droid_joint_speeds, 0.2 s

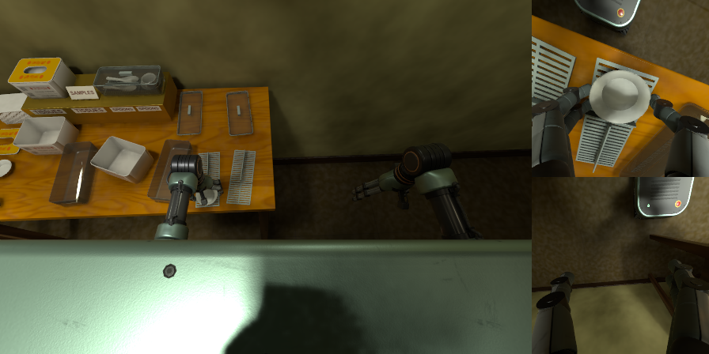R joints -11 31 110 31 -97 -80, 364 -360 146, 0 0 -100, 0 100 0, 126, tips 0 -75 146, 12 74 147, -12 74 147. L joints 0 -2 84 -3 -83 -70, 411 223 23, 1 1 -100, -33 94 0, 76, tips 0 48 145, 12 -45 146, -12 -45 147. Torso joints 945. Base. Head 0 65. Camera 113 -1 834, 42 0 -91, 0 -100 0

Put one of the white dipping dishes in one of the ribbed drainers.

[0.00, 0.00, 0.00, 0.00, 0.00, 0.00, 0.00, 0.000, 0.000, 0.000, 0.000, 0.000, 0.000, 0.000, 0.000, 0.000, 0.00, 0.00, 0.00, 0.00, 0.00, 0.00, 0.33, 0.000, 0.019, 0.000, 0.000, -0.019, 0.000, 0.000, -0.014, 0.000, 0.000, 0.000, 0.000, 0.00, 0.00, 0.00]
